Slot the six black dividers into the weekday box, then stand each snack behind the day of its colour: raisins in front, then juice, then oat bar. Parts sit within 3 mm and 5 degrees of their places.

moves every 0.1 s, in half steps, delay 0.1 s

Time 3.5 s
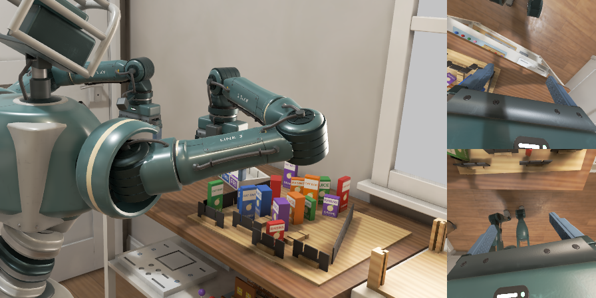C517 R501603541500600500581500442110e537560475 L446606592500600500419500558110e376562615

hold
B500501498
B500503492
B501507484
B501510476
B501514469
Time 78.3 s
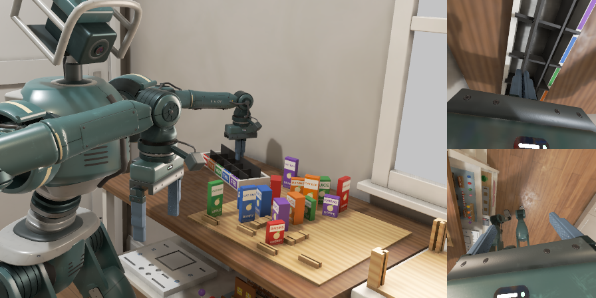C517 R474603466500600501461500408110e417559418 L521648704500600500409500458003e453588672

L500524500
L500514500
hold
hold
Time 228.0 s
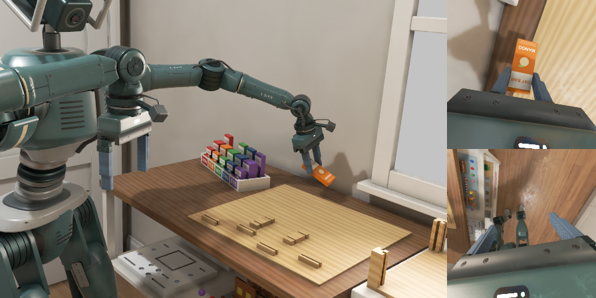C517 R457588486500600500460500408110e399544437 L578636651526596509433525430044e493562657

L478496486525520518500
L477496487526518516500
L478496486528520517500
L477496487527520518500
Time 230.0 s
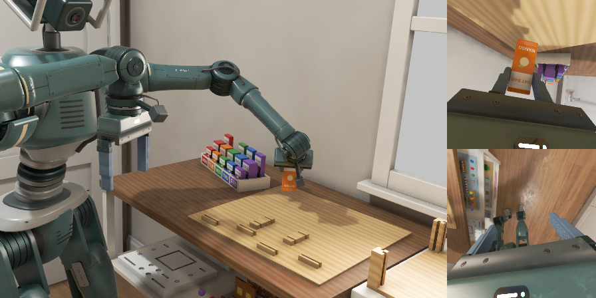C517 R457588486500600500460500408110e399543437 L557633637507560580400500509044e502561634

hold
L501500498
hold
hold
hold
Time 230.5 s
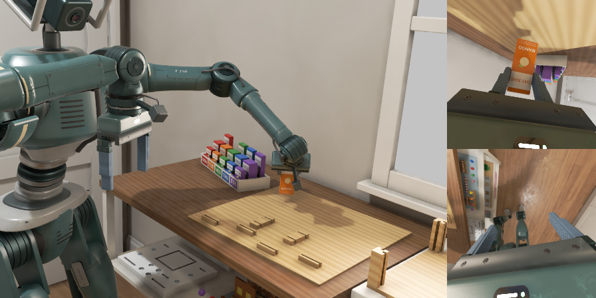C517 R457588486500600500460500408110e399543437 L556634636507560580400500509044e503562633

hold
L499512497502500501500
L498526495
L496530494502500501500
L497526497
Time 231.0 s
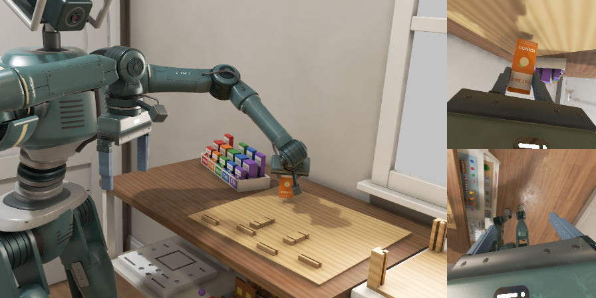C517 R457588486500600500460500408110e399543437 L555637635507559580400499509044e503564632

L498520499
L500516500
hold
hold
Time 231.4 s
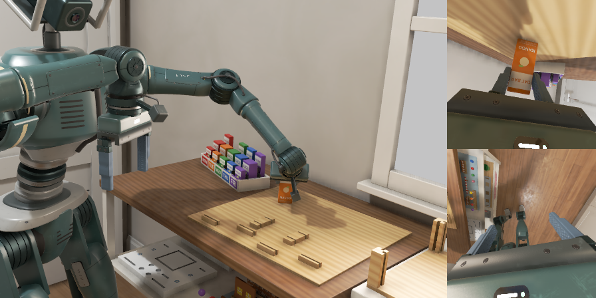C517 R457588486500600500460500408110e399543437 L555641635507559581400499509044e503567630

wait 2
L500502500500500500517
hold
L500500500
hold
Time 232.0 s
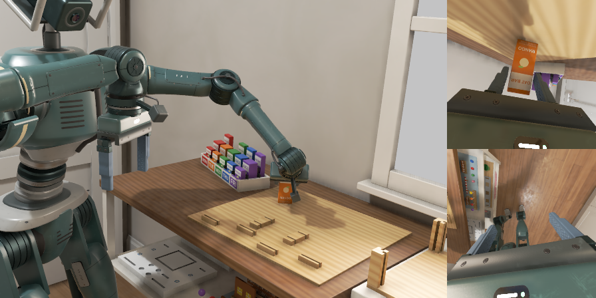C517 R457588486500600500460500408110e399543437 L555642635507559581400499509061e503567630

hold
L500498500
L501494498
L498486487
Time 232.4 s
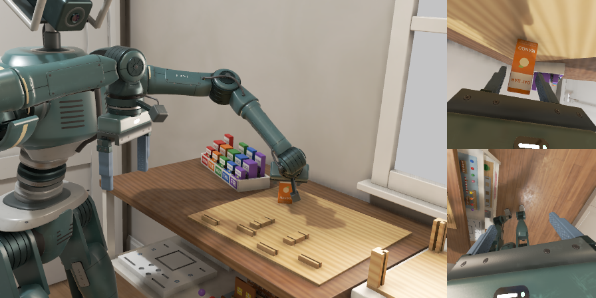C517 R457588486500600500460500408110e399543437 L555641635507559581400499509061e503566630

L496478475
L496472464
L496470463
L497474467
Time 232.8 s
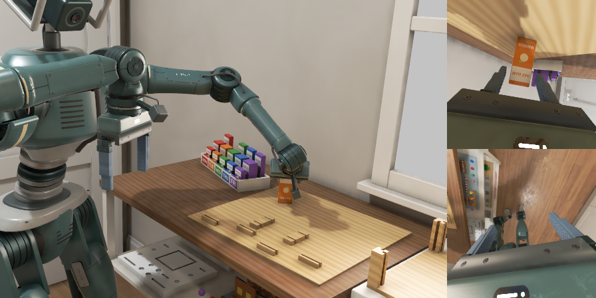C517 R457588486500600500460500408110e399543437 L554636630507559581400500509061e504564628

L498480476
L498488487
hold
hold
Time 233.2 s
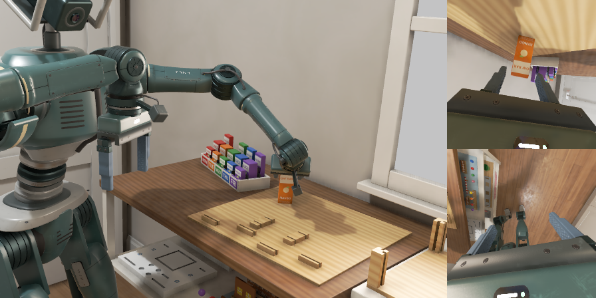C517 R457588486500600500460500408110e399543437 L554633625507559581400499509061e504562626

hold
L500500500
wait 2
L502482511501498498474
L503468522497494497500
L500474519490484492500
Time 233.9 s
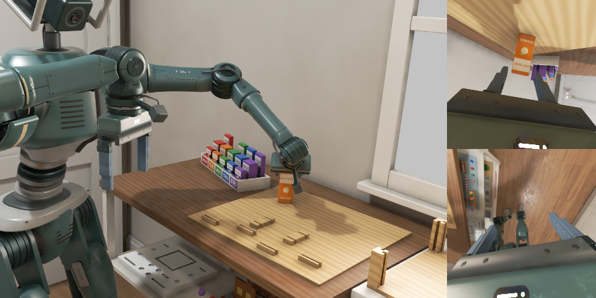C517 R457588486500600501460500408110e399543437 L554629627506559580400501507046e503560629

L497490509485474488500
L496498505484468486500
L499500504484468486500
L499500504484468486500
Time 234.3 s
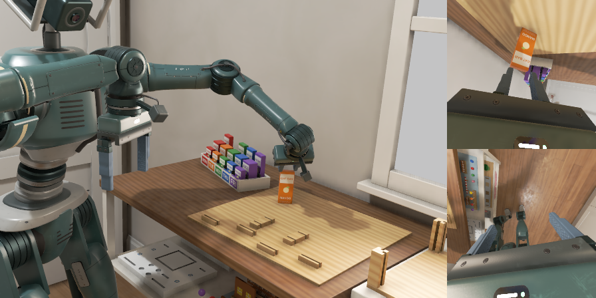C517 R457588486500600501460500408110e399543437 L554628629497567574401509489035e503560631

L498498506484468486500
L498498506482470485500
L499498504482470485500
L499498504484470486500
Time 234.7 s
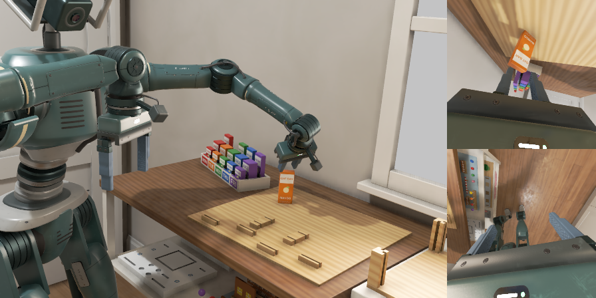C517 R457588486500600501460500408110e399543437 L553628630489576564408516465035e502560635

L499498504484470486500
L501498504482468485500
L501498504482468485500
L501498504484470486500
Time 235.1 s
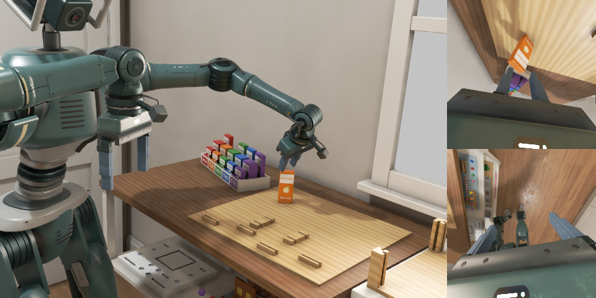C517 R457588486500600501460500408110e399543437 L553627631484586549423520439035e500559641

L501498504484470486500
L502496505482468485500
L502496505482468485500
L502496505484470486500
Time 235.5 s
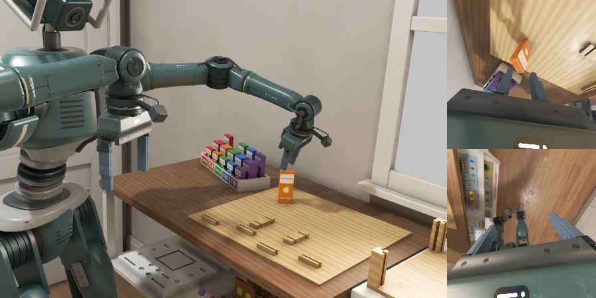C517 R457588486500600501460500408110e399543437 L554626632484593533442519421035e498559647

L502496505484470486500
L504496508482470485500
L504496508482470485500
L504498506484468486500
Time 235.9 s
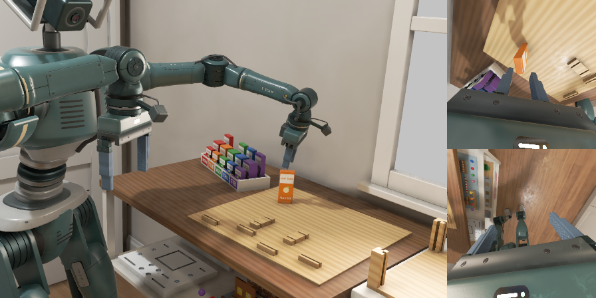C517 R457588486500600501460500408110e399543437 L554625633489598518463513408035e494559655

L504496506484468486500
L502496505484470486500
L504494506483472488500
L504496508486478491500
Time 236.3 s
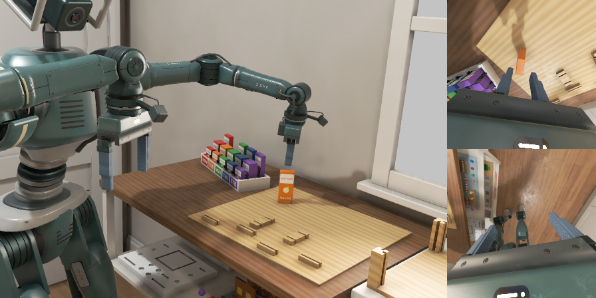C517 R457588486500600501460500408110e399543437 L555624634497600505486504401035e489559662

L504496508492484493500
hold
L501498503499498497500
hold
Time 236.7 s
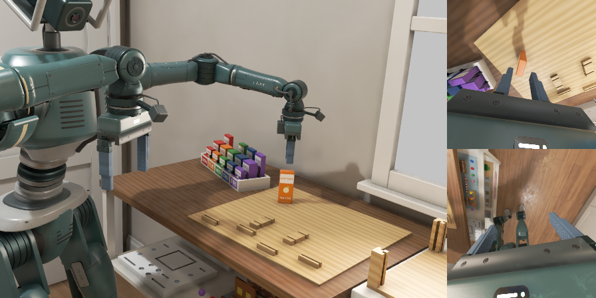C517 R457588486500600501460500408110e399543437 L556624635500600501493501400035e487560664

hold
hold
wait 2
L498516499
L498532499500502500500
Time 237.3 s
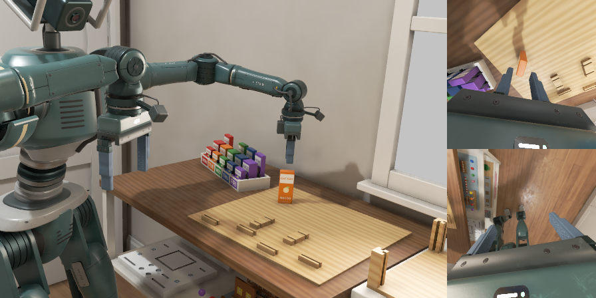C517 R457588486500600500460500408110e399543437 L555625635500600500493501400035e487560664

L497542501
L499542502
L500538500
L500532500
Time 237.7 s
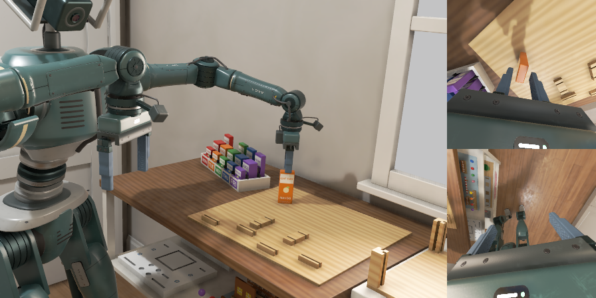C517 R457588486500600500460500408110e399543437 L555634635500600501492501400035e488563664

L500518500
hold
hold
L500500500500500500482
